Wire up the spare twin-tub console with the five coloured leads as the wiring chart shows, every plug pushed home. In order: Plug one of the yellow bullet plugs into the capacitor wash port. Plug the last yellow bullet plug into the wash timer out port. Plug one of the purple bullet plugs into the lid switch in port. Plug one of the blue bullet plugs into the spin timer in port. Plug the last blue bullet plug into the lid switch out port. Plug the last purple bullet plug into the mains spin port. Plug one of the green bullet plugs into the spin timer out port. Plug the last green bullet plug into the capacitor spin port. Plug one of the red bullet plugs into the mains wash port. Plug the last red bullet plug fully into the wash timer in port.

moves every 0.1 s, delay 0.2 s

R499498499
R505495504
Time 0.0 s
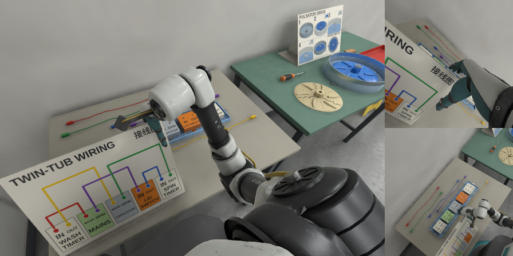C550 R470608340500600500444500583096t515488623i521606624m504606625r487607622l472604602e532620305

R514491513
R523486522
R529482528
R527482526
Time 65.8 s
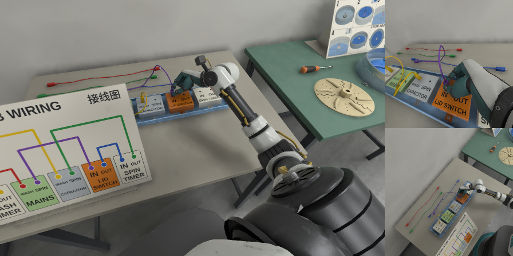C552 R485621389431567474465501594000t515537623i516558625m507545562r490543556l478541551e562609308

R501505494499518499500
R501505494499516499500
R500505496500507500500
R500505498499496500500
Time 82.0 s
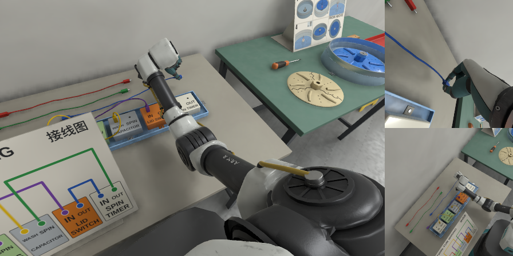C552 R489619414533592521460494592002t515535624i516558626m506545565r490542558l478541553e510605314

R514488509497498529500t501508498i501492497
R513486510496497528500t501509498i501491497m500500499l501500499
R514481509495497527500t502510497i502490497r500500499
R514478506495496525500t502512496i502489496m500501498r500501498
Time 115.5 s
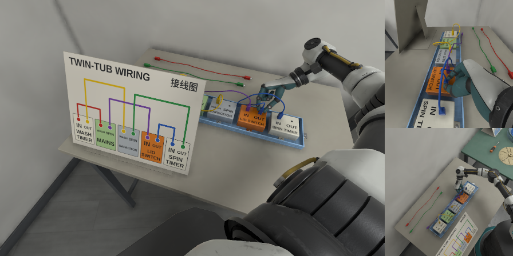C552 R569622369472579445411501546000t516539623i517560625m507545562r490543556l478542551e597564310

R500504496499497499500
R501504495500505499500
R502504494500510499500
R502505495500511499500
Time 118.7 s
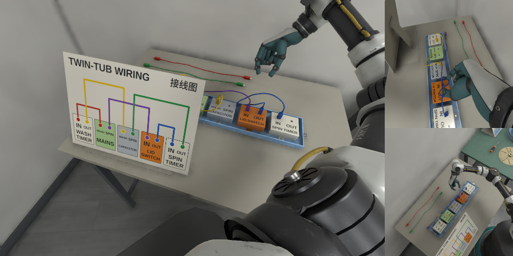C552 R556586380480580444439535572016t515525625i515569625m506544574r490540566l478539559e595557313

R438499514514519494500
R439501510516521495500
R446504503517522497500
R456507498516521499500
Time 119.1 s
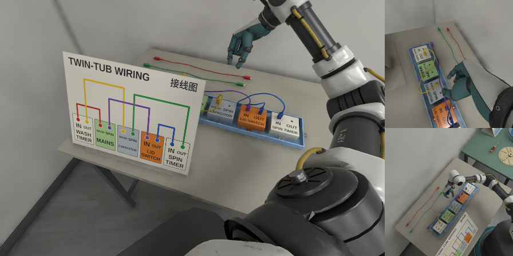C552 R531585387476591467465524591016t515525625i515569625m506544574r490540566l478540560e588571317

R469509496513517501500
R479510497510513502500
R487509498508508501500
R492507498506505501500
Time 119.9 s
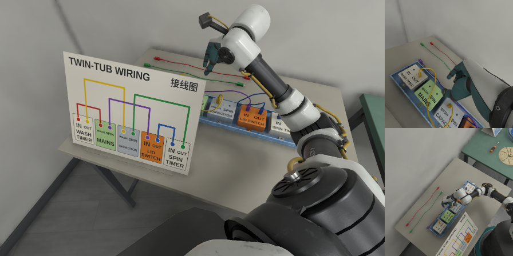C552 R514592387469595499495500600016t515525625i515569625m506544574r490540566l478540560e579590315

hold
hold
R500498500
R500498501
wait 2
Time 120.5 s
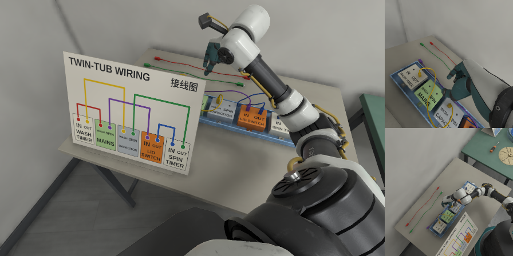C552 R514592388469595499495500600016t515525625i515569625m506544574r490540566l478540560e579590315

hold
B498498497
B491493487
B482486475
B476482466
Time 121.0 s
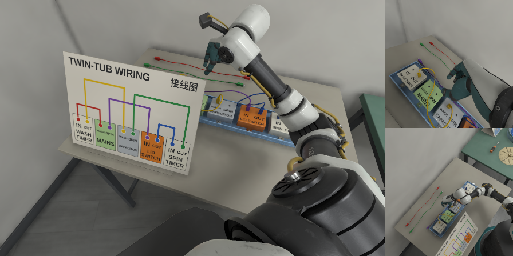C552 R515592388470595499495500600016t515525625i515569625m506544574r490540566l478540560e581590314

B476482466
B482486474
B491492486
hold
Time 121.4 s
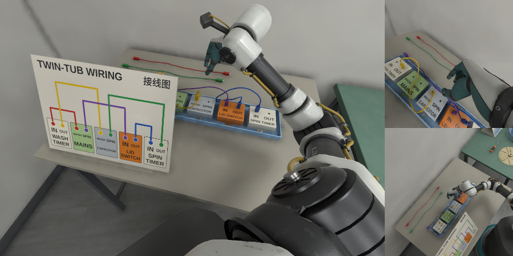C552 R515592388469595499495500600016t515525625i515569625m506544574r490540566l478540560e580589314

hold
hold
hold
hold
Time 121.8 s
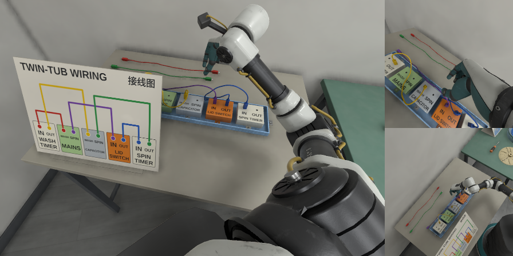C552 R514592388469595499495500600016t515525625i515569625m506544574r490540566l478540560e579590315

hold
hold
hold
R497501499501501498500
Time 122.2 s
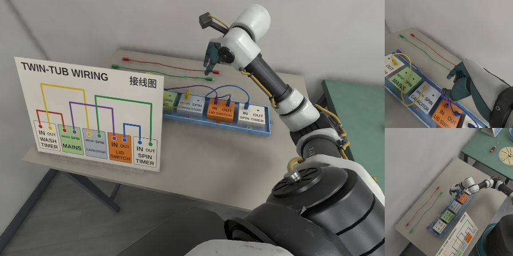C552 R514592388469595499495500600016t515525625i515569625m506544574r490540566l478540560e579590315

R496505498501502497500
R495511498500501499500
R495515498499499502500
R496517498
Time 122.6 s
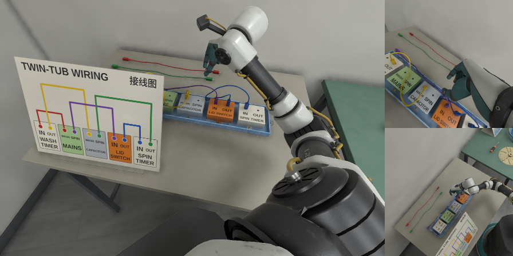C552 R514594388471596500496499600016t515525625i515569625m506544574r490540566l478540560e575595314

R497514498500499501500
R497507499
hold
hold
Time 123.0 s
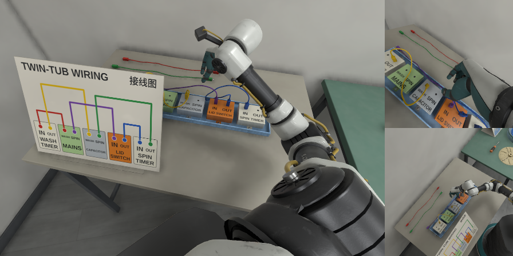C552 R512601387469595498495500600016t515525625i515569625m506544574r490540566l478540560e575597312

hold
hold
R497505499
R495512498
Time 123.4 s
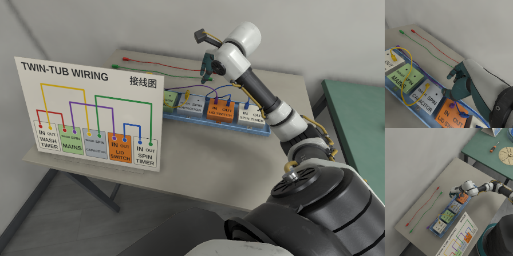C552 R512601388469595498495500600016t515525625i515569625m506544574r490540566l478540560e575597312

R493517498
R493518499
R493516499
R495512498
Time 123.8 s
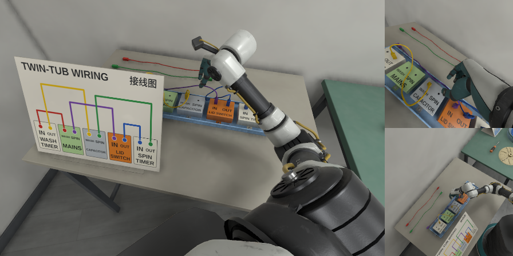C552 R510608388469595498495500600016t515525625i515569625m506544574r490540566l478540560e571603309

R497507498
R498504499
hold
hold
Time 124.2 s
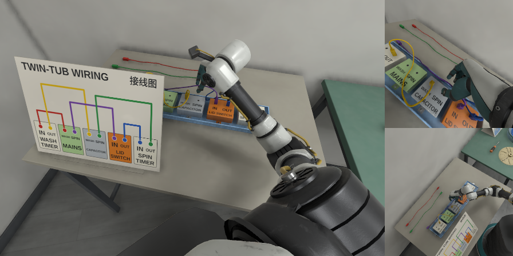C552 R509612387469595498495500600016t515525625i515569625m506544574r490540566l478540560e568607307

hold
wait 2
R500497498
hold
hold
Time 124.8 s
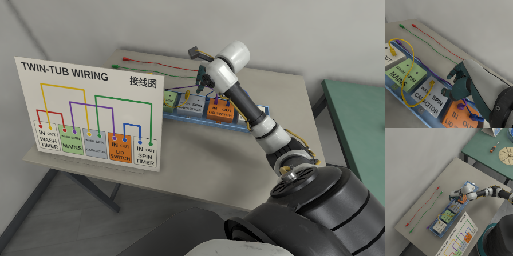C552 R509612387469595498495500600016t515525625i515569625m506544574r490540566l478540560e568607307

hold
Rt500506500i500495500
hold
Rt500506500i500495500
Rt500505500i500495500
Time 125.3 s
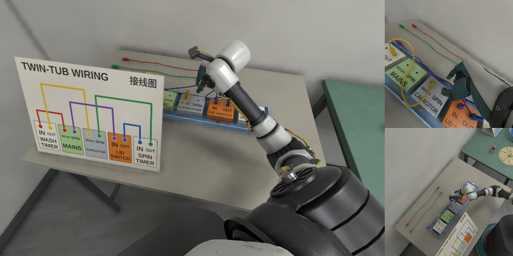C552 R509612387469595498495500600010t515529625i515566626m506544574r490540566l478540560e568606307

Rt500505500i500495500
Rt500505500i501494500
Rt500505500i501494500
Rt500505500i501494500
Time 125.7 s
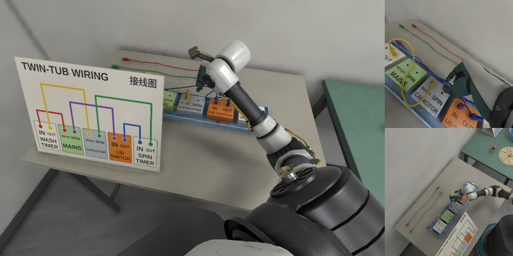C552 R509612387469595498495500600002t515535625i516560626m506544574r490540566l478540560e568606307

Rt500505500i501494500
Rt500503499
Rt500507498i501493498m500500499r500500499l501500499
Rt501512496i502488496m500500497r500500497l501500498
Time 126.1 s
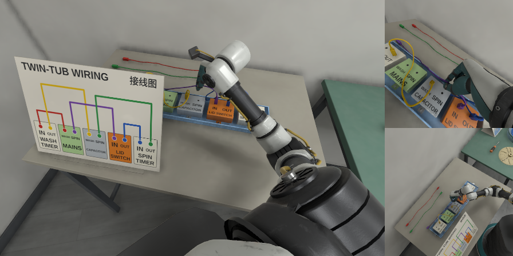C552 R509612387469595498495500600000t515540625i517554626m506544574r490540566l478540560e568606307

Rt501515495i502486494l501500497
Rm500500497r500500497
Rm500500497r500500497l500500498
Rm500500497r500500497l500500498
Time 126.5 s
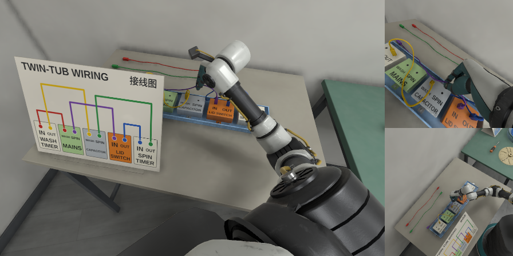C552 R509612387469595498495500600000t515543624i517552626m506544571r490540563l479540557e568606307

R497499504m500500497r500500497l500500498
R493500510m500500497r500500497l501501498
R489501516m500500497l500501498
R486502520m500500497r500501498l500501498
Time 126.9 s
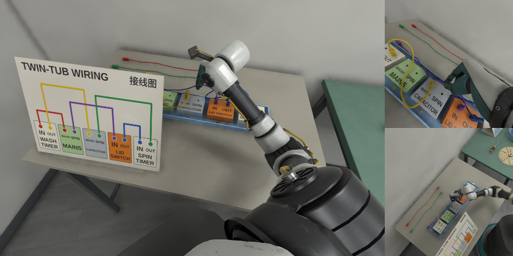C552 R508612390469595498495500600000t514543624i517552625m506544567r490540559l479540554e564608309

R482504523i502487495m500500497l500501498
R478505526m500501498r500501498
R476506529m500501498r499501499l500501499
R476507529r499501499
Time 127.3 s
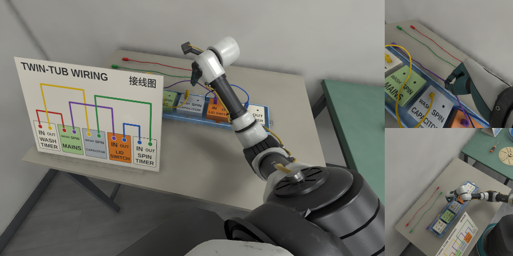C552 R501615399469595498495500600000t511541624i517550625m506544564r490541557l479541552e548610313

R477508529r499502499
R479509530
R484509532
R491509532
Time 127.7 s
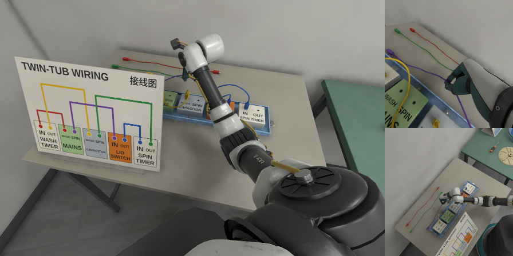C552 R493619412469595498494501600000t511541624i517549625m506545562r490543556l478542551e532606318

R502508531
R514507527
R526505520
R532503511
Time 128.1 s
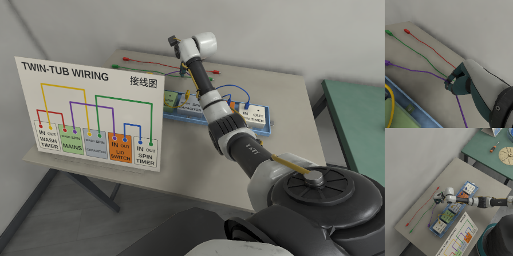C552 R494623424469595498494501600000t511541624i517549625m506545562r490543556l478542551e527598325

R533501502
R532501496
R528499492
R523499491
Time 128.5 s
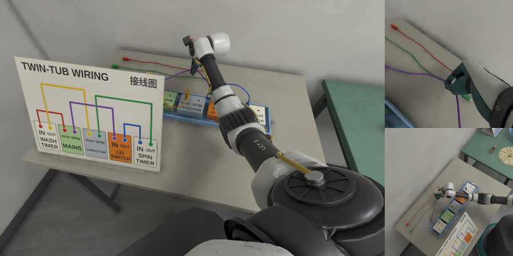C552 R507625427469595498495500600000t511542624i517549625m506545562r490543556l478542551e537597325

R516498492
R511498493
R506498495
hold
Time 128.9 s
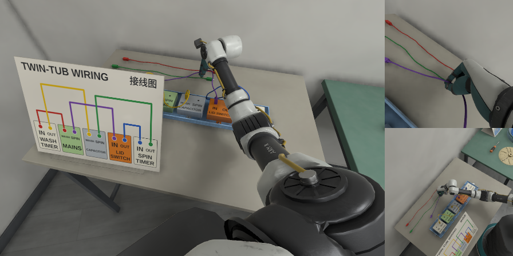C552 R514625424469595499495500600000t511542624i517549625m506545562r490543556l478542551e545599323

hold
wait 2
R501498499
hold
hold
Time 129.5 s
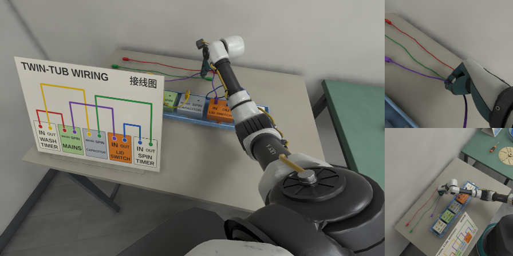C552 R515625424469595498495500600000t511542624i517549625m506545562r490543556l478542551e546600323

R500498498
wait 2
R499496497t505512496i502491496m500500501
R499494495t505504498i500499499m500499504r500499502l500500501
Rt504492500i498511500m500499506r500498506l501499504
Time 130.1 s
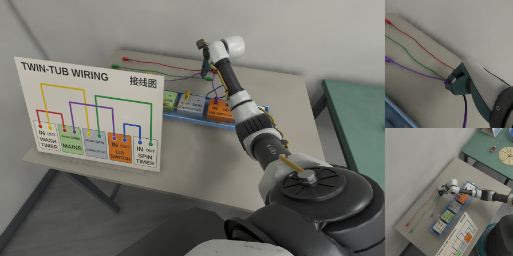C552 R515625423469595498495500600000t511542624i517549625m506545563r490543556l478542551e546600323

Rt504486500i498515500m500498508r500498509l501496506
Rt503487501m500500505l501498506
Ri499508501m500500502r500499505l500499504
Rm500500502r500500502
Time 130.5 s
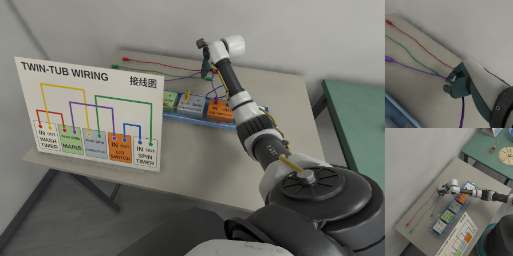C552 R515624423469595498495500600008t515531624i516563625m506543571r490541564l479539557e547600322

Rt500499500m500500502l500500501
Rm500500502
Rm500500502
hold
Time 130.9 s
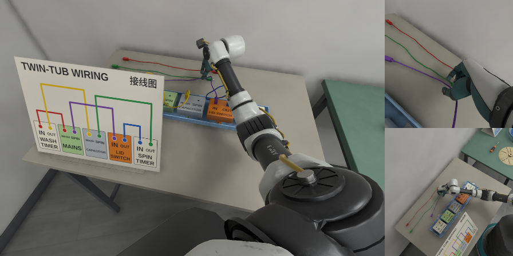C552 R515624423469595498495500600012t515528624i515566626m506543573r490540566l478539559e547600322

R500498498
hold
R498496499
R493487500
R485478501500500502500
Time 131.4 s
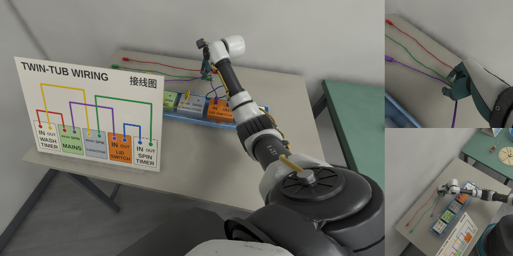C552 R515624423469595498495500600012t515528624i515566626m506543574r490541566l478539559e546600322

R472478504500499506500
R460483506500498511500
R449488507499497516500
R443491507499496519500
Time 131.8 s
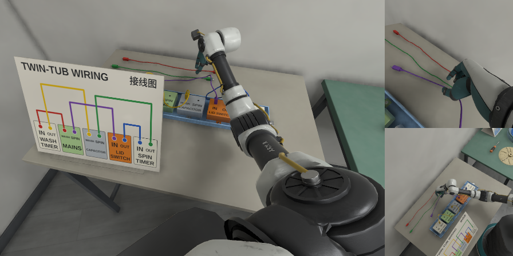C552 R504617425462592498493500600012t515528624i515566626m506543574r490541566l478539559e539597326

R444493504499496520500
R451497501499497518500
R464507495498498514500
R476516491498498510500
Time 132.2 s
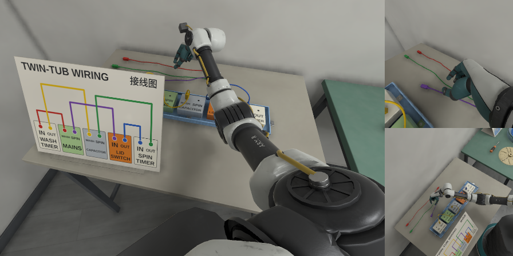C552 R481614427439579493488499599012t515528624i515566626m506543574r490541566l478539559e529593328

R487518492499499506500
R493513495
R497506497500500500500
R499501498
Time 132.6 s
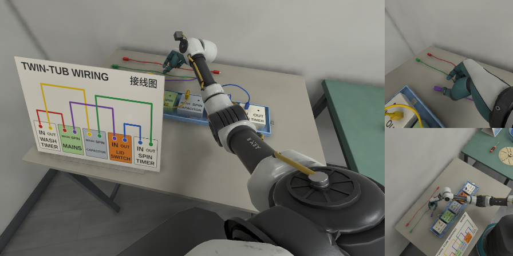C552 R473621425431572491486500599012t515528624i515566626m506543574r490541566l478539559e526595326

hold
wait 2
R495504497
R489511496
R484516495
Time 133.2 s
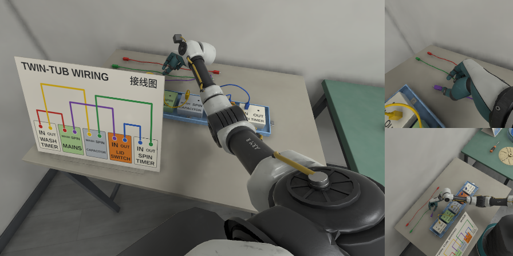C552 R473622425431572490486500599012t515528624i515566626m506543574r490541566l478539559e526595326

R484516496
R487515496
R489514497
R493510498
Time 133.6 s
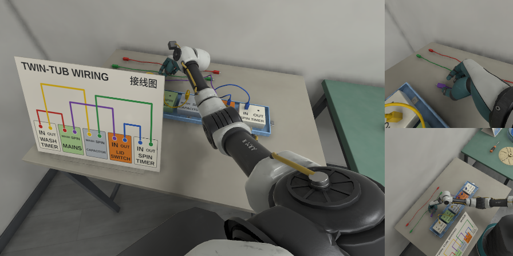C552 R467629424431572490486500599012t515528624i515566626m506543574r490541566l478539559e521596325

R495507498
hold
hold
hold
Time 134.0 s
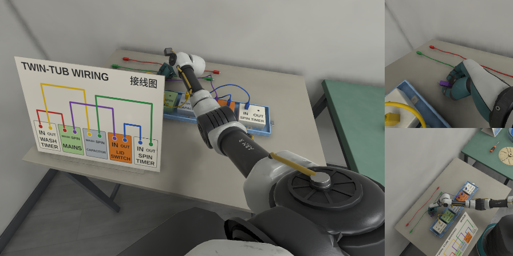C552 R464634424431572490486500599012t516528624i515566626m506543574r490541566l478539559e519595325

hold
Rt499505500i500494500
hold
Rt499505500i500493500
Rt499505500i501493500
Rt499505500i501493500
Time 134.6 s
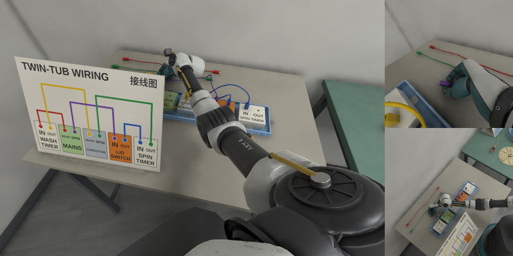C552 R464634424431572490486500599006t516532625i515561626m506543574r490541566l478539559e519595325

Rt499501499i500497499
Rt499506498i501493497m500500499r500500499
Rt500510497i502489496m500500497r500500497l501500498
Rt500514495i502487495
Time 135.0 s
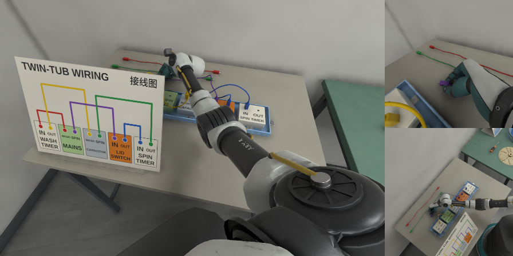C552 R464634424431572490486500599003t516533625i516558626m506543574r490541566l478539559e519595325

Rm500500497r500500497l501501497
R500499498t500513496m500500497r500500497
Rt500512497i502489496m500500497l501500498
Rt500513496i502488496m500500497r500500497l500500498
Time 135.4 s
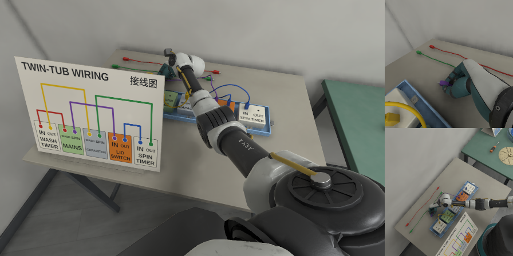C552 R464634424431572490486500599002t516534624i516557625m506544570r490541562l479540556e519595325

R500497498m500500497l500500498
R500487498501499500500i502487496m500500497r500501497l500500498
R499475499503498499500t500511497i502489496m500500497r500501497l500501498
R499462499509495496500t500507498i501492497m500500497l500501498
